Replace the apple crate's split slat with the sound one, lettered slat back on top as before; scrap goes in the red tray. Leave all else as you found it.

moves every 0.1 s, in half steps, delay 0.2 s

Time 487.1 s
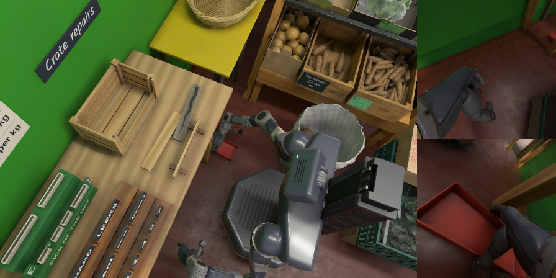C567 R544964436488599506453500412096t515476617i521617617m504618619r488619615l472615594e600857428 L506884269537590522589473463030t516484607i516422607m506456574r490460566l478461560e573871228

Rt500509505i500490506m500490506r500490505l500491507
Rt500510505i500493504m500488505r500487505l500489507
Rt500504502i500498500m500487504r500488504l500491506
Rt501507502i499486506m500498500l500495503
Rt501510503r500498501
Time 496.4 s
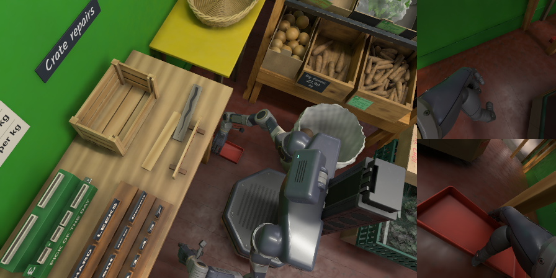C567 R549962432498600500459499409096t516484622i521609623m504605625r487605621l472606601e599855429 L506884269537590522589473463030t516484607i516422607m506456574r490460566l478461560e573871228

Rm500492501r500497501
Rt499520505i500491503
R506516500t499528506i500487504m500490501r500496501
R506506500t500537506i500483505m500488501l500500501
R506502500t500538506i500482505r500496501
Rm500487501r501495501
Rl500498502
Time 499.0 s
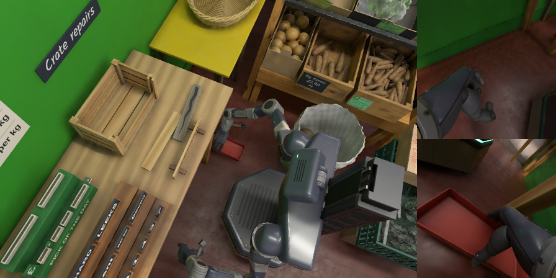C567 R550948432499600501462500408096t516483621i521607624m504604625r487604622l473597606e607843438 L506884269537590522589473463030t516484607i516422607m506456574r490460566l478461560e573871228

R500496500 L500498500
R500490500e499490498 L500492500e500492500
R500480500e499482498 L502482499e501482502
R500472500e499472498 L502474499e501472502
R502464499e499466498 L500466500e500464500
R500456500e500458500 L500456500e499458498
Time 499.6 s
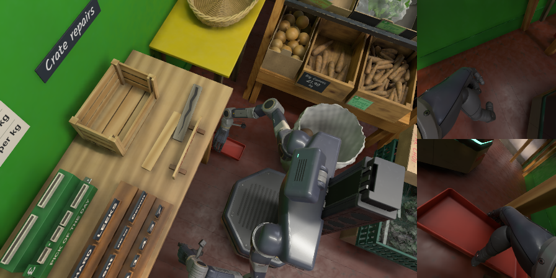C567 R550945432499600501462500408096t516483621i521607624m504604625r487604622l474595607e607839438 L506881269537590522589473463030t516484607i516422607m506456574r490460566l478461560e573868228

R500448500e503452503 L502450499e495456497
R500448500e504452505 L502450499e495456497
R500450500e503454503 L500452500e496458498
R500454500t501539506e500458500 L500456500e497458500
R500458500e500460500 L502460499e500458500
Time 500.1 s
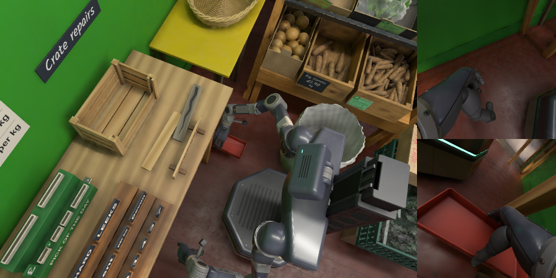C567 R550933432499600501462500408096t516483621i521607624m504604625r487604622l474595607e608827439 L506869269537590522589473463030t516484607i516422607m506456574r490460566l478461560e572856228

R502460499e499462498 L502462499e503460500
R502458499e499460498 L500460500e501460502
R500456500e497458500 L500458500e500458500
R500454500e498456501 L502456499e499458498
R500458500e500458500 L502458499e500460500
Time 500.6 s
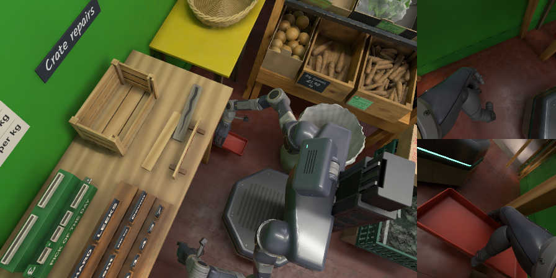C567 R550921432499600501462500408096t516484622i521607624m504604625r487604622l473596607e608815439 L506857270537590522589473463030t516484607i516422607m506456574r490460566l478461560e572844228

R500460500e499462498 L502462499e501460502
R500458500e500460500 L500460500e500460500
R502458499e500460500 L500460500e500460500
R502456499e500460500 L502458499e500460500
R500456500e500458500 L502458499e500458500
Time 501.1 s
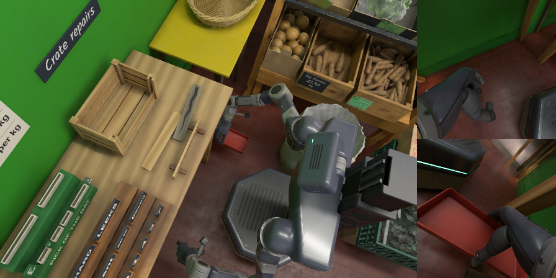C567 R550910432499600501462500408096t516484622i521607624m504604625r487604622l473596607e608804439 L506846269537590522589473463030t516484607i516422607m506456574r490460566l478461560e572833228

R500456500e498458501 L503458500e500458500
R500458500e500460500 L500460500e500460500
R500458500e499462498 L500460500e498460501
R502458499e499460498 L502460499e500460500
R502458499e497460500 L502460499e500460500
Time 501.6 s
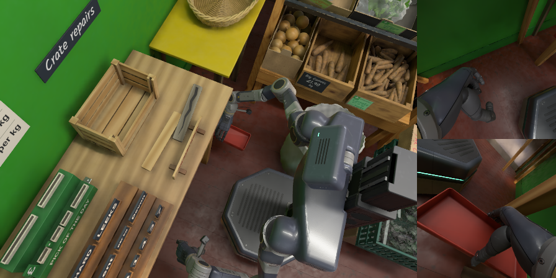C567 R550899432499600501462500408096t516484622i521607623m504604625r487604622l473596606e608793439 L506835269537590522589473463030t516484607i516422607m506456574r490460566l478461560e572822228

R500458500e497460500 L502460499e500460500
R500456500e500458500 L500458500e497460500
R502458499e500460500 L500460500e500460500
R502464499e496466495 L502466499e504462505
R500474500e493474495 L502476499e508468506
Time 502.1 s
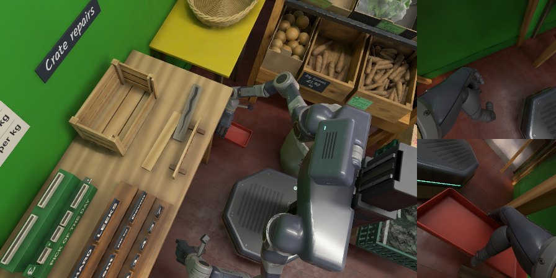C567 R550888432499600501462500408096t516484622i521607623m504604625r487604622l473596606e608782439 L506824270537590522589473463030t516484607i516422607m506456574r490460566l478461560e572811228

R500484500e495486497 L502486499e503482503
hold
hold
Rt500540506i499487504
hold
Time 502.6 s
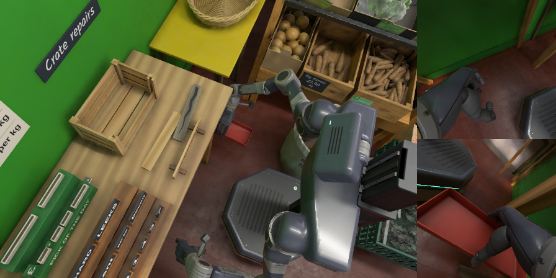C567 R550884432499600501462500408096t516484622i521607623m504604625r487604622l473597606e607778438 L506820269537590522589473463030t516484607i516422607m506456574r490460566l478461560e573806229

hold
R521494490
R544494481
R556494476e559496505
R557492475e565498499
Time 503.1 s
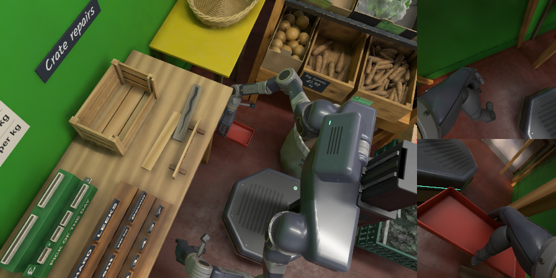C567 R554883430499600501462500408096t517485622i521608623m504605625r487605622l473597606e612777439 L506819269537590522589473463030t516484607i516422607m506456574r490460566l478461560e573806229

R557492475t498538505i500485504r500495501
R558490479e561494495
R559486483e566494491
R560482490e562488492
R560480496
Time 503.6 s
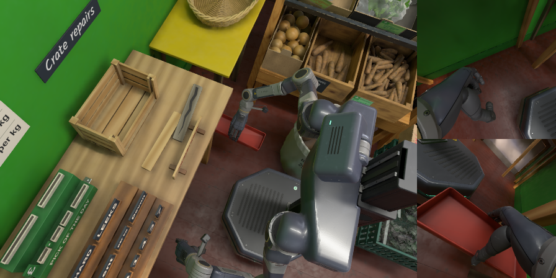C567 R570881424498600501462500408096t516485622i521608623m504605625r487605622l473597606e630776438 L506819269537590522589473463030t516484607i516422607m506456574r490460566l478461560e573806229

R558478500
R554478501
R548480501
R528488499
R510496499
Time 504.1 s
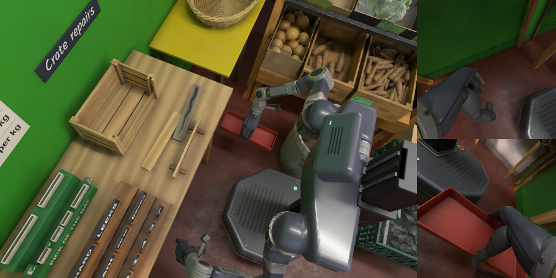C567 R584877424498600501462500408096t516485622i521608623m504605625r487605622l473597606e641771436 L506819269537590522589473463030t516484607i516422607m506456574r490460566l478461560e573806229

hold
hold
hold
hold
R502496499 L500496500
R502490499e502494499 L500492500e500492500
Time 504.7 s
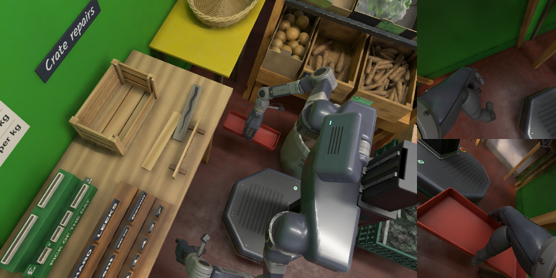C567 R586876424498600501462500408096t516485622i521608623m504605625r487605622l473597606e644769436 L506819269537590522589473463030t516484607i516422607m506456574r490460566l478461560e573806228

R500482500e502486499 L502484499e501484502
R500476500e500478500 L502478499e501476502
R502470499t500539505e498470501 L502470499e500470500
R502462499e500462500 L502462499e500464500
R500454500e501456502 L502456499e499458498
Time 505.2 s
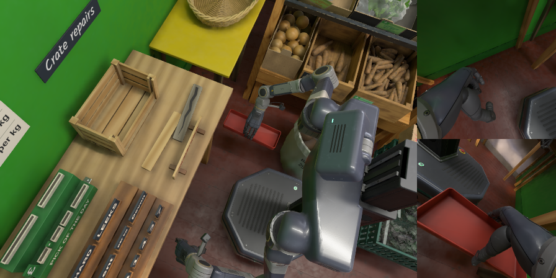C567 R586871424499600501462500408096t516485622i521608623m504605625r487605622l473597606e644764435 L506814269537590522589473463030t516484607i516422607m506456574r490460566l478461560e573801228

R500448500e501452502 L502450499e496456495
R502448499e503452500 L500450500e495456497
R502452499e503454500 L500454500e497456497
R500454500e500456500 L502456499e499458498
R500458500e498460501 L502460499e501460502
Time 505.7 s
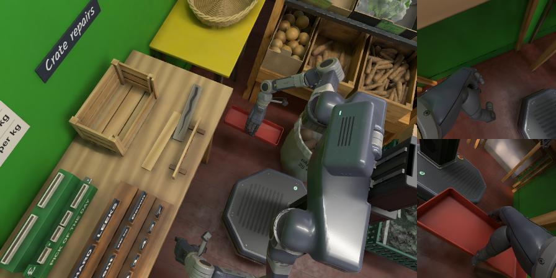C567 R586858424499600501462500408096t516485622i521608623m504605625r487605622l473597606e644752436 L506801270537590522589473463030t516484607i516422607m506456574r490460566l478461560e572789228

R502456499e500458500 L502458499e500458500
R502458499e500460500 L502460499e501458502
R502458499e500458500 L502458499e501458502
R500456500e500458500 L502458499e500458500
R500456500e500458500 L502458499e500460500
